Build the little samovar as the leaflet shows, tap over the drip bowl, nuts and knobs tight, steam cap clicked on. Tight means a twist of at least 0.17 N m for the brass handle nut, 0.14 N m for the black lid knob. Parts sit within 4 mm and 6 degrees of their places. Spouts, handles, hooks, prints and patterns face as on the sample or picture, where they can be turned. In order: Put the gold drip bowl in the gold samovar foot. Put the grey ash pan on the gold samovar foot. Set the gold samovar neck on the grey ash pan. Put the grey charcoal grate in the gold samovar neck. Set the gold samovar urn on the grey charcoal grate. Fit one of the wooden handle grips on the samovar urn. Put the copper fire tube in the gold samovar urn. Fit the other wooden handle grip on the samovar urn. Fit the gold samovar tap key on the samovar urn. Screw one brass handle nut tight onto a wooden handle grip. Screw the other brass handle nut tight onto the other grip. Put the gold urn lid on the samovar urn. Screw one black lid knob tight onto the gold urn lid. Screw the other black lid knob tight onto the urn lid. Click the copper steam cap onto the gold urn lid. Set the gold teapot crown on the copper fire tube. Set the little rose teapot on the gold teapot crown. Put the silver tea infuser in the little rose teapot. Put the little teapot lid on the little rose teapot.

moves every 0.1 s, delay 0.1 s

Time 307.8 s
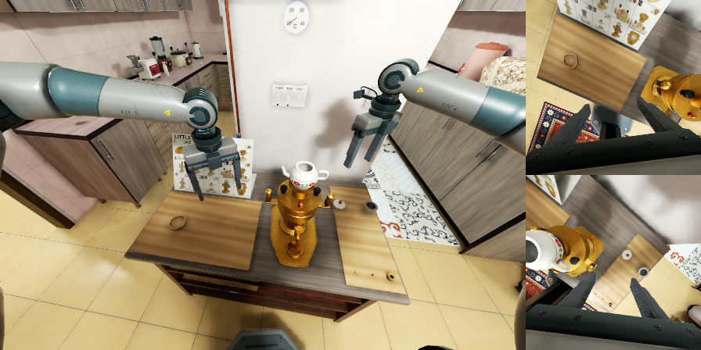C543 R584601371499600500593501536080e639547307 L466608345500600500591500542108e386524319

R559551509500514500500
R555554509500514499500
R553557508500513499500
R549560508501513499500
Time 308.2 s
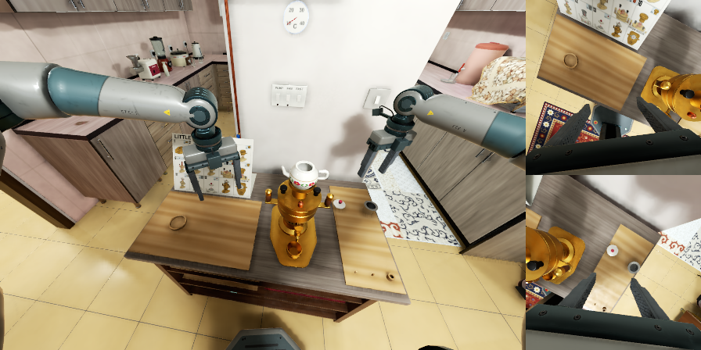C543 R603617374499600500598501522080e645555300 L466608345500600500591500542108e386524319

R545563507501513499500
R539565506501512499500
R532566504501512499500e497523502
R524563503501511500500
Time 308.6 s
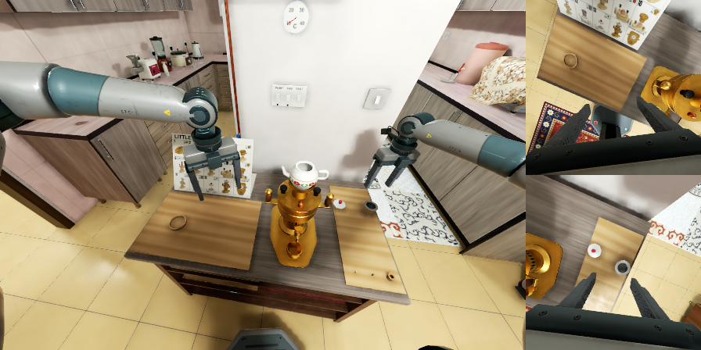C543 R618638377499600500600501508080e647562297 L466608345500600500591500542108e386524319

R516556502501511500500
R509545501501510500500
R504534500500509499500
R501520499500507499500
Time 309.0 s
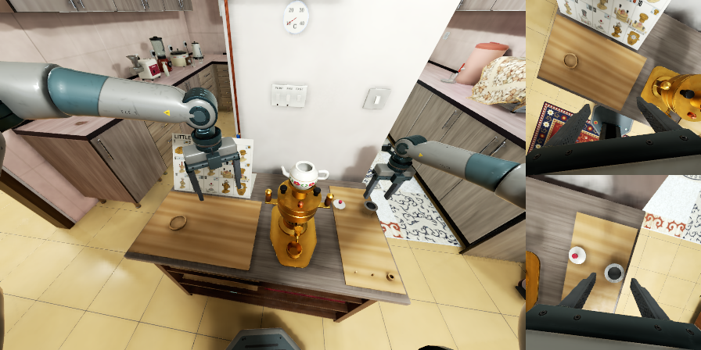C543 R625657378499600500600501495080e646569297 L466608345500600500591500542108e386524319

hold
hold
hold
hold
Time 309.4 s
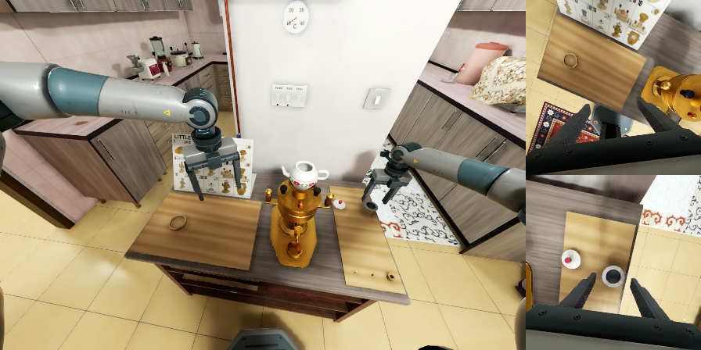C543 R625662378500600500599500489080e645571298 L466608345500600500591500542108e386524319

hold
hold
hold
R498498499
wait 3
R499505499
R500512498
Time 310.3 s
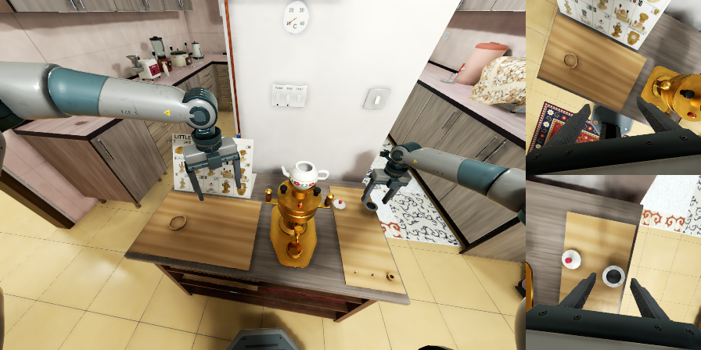C543 R625662378500600500599500489080e645571298 L466608345500600500591500542108e386524319

R500518498
R500518498
R499515498
R499511499501500500500
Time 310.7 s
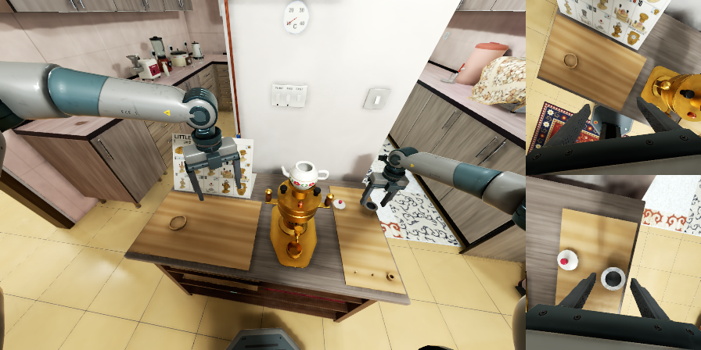C543 R625668378500600500599500489080e644574299 L466608345500600500591500542108e386524319

R499506499
hold
R499500499
R499499499500500500460
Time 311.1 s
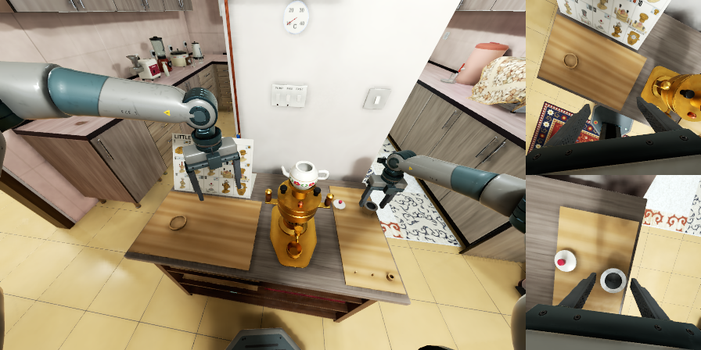C543 R625670378500600501599500489080e644575299 L466608345500600500591500542108e386524319

R499499499500500500460
R499499499500500500460
R499499499500500500490
R499499499500500500490
R499499499500500500490
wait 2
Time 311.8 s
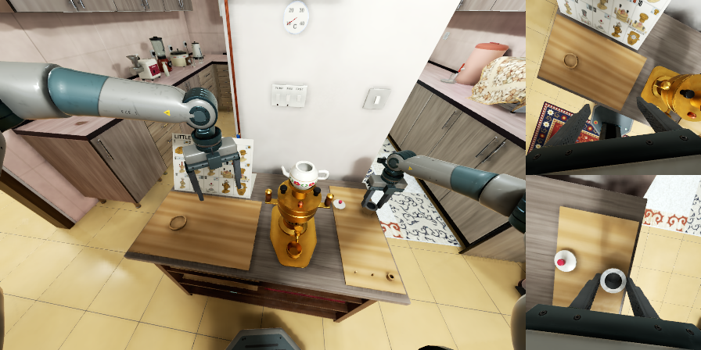C543 R625670378500600500599501489059e644575299 L466608345500600500591500542108e386524319

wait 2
R499485499
R498470499
R494449498500501500500
R488435497500502500500
R480427495
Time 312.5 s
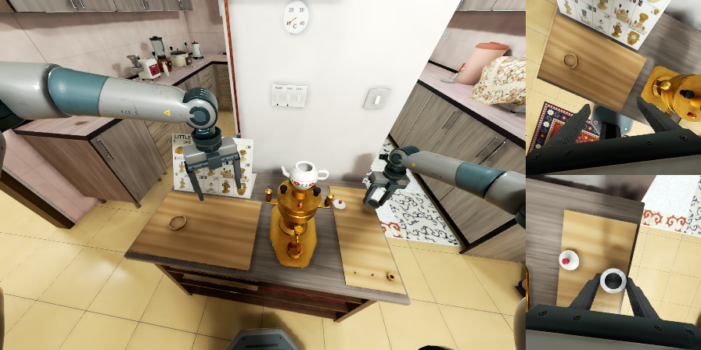C543 R625663378499600501599501489059e645572297 L466609345500600500591500542108e386524319

R473425494500502500500e503471501
R466426493500502500500e499472506
R461428492499503500500e497472507
R456431491499503500500
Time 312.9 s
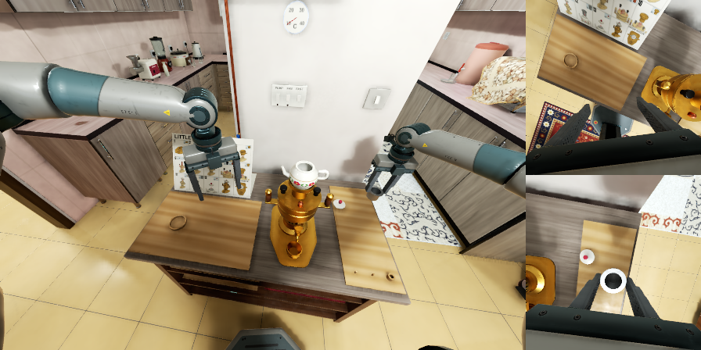C543 R618641377500600501599500487059e647563296 L466608345500600500591500542108e386524319

R452434490499503500500
R449436489
R446438489500503500500
R443441489500503500500
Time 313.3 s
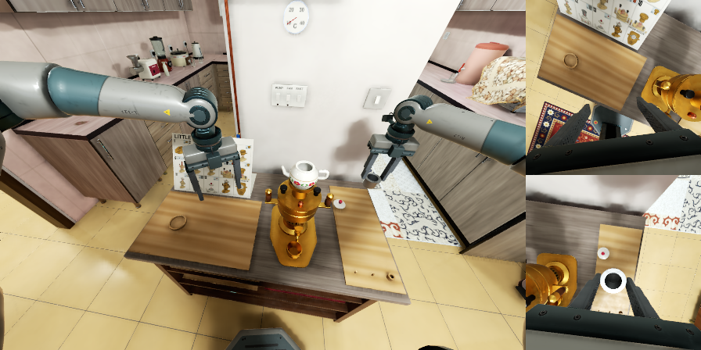C543 R603619374500600501599500484059e645555299 L466608345500600500591500542108e386524319

R441443488500503500500
R439446488499503500500
R437448487499503500500e471474529
R435451487e467472530
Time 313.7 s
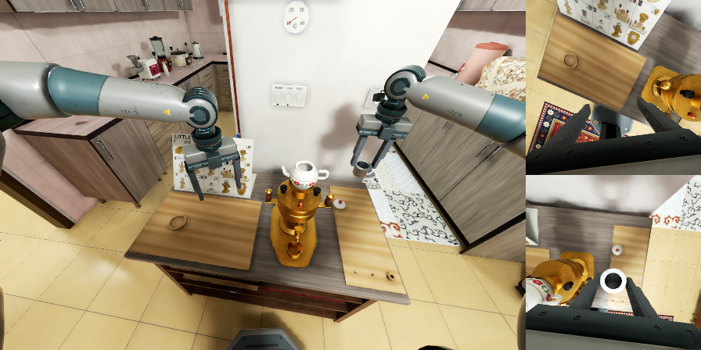C543 R585601371500600501598500480059e640548306 L466608345500600500591500542108e386524319

R433452487500503501500e464471530
R431456486e461465528
R430460486500503500500e459463526
R429467486500503500500e455465526
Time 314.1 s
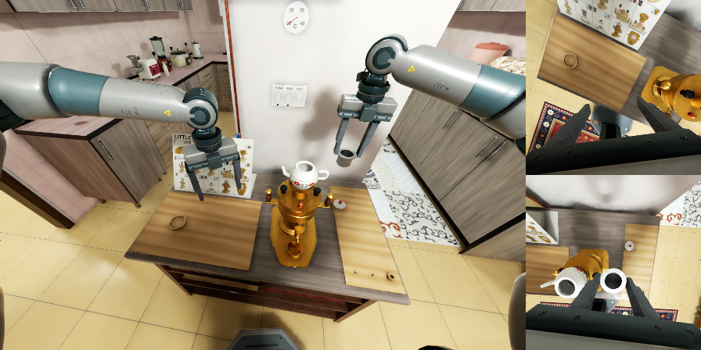C543 R565586367500600501597500477059e629539315 L466609345500600500591500542108e387524319

R430475486e453472526
R438488487500502500500
R449501489500502501500
R466512492500502501500
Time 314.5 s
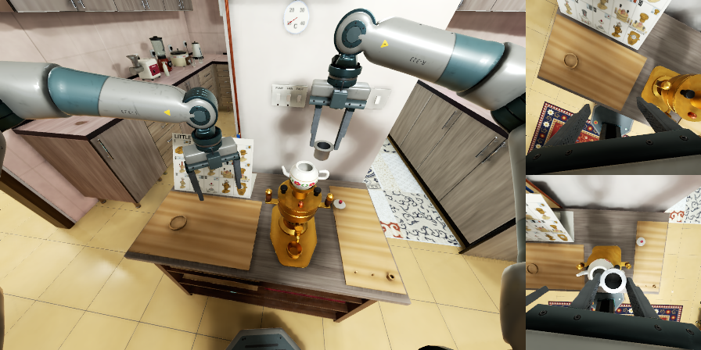C543 R543577364501600501597500474059e615528323 L466608345500600500591500542108e387524319

R481518495500502501500
R492514497
hold
R499503499
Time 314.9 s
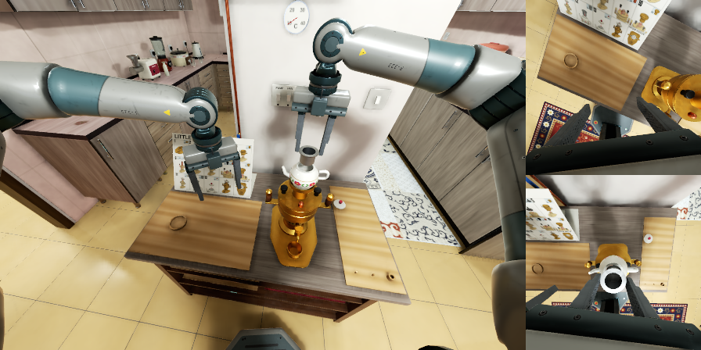C543 R534582362500600501596500472059e610530327 L466608345500600500591500542108e387524319

hold
hold
hold
hold
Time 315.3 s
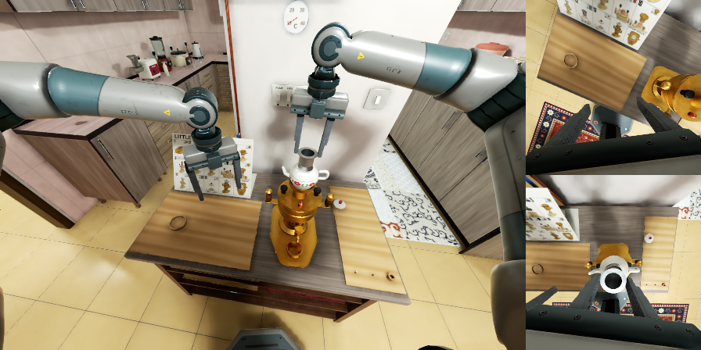C543 R534583362500600501596500472059e610530327 L466608345500600500591500542108e387524319

hold
R501499498
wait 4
R501501499
R501503499
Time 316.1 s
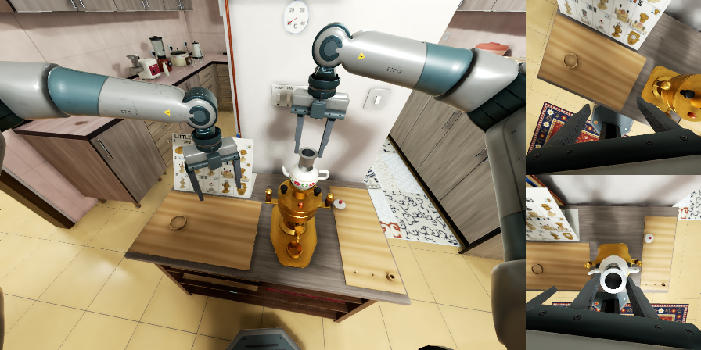C543 R534583362500600501596500472059e610530327 L466608345500600500591500542108e387524319

R501505499
R501505499
R500506499
R500506499
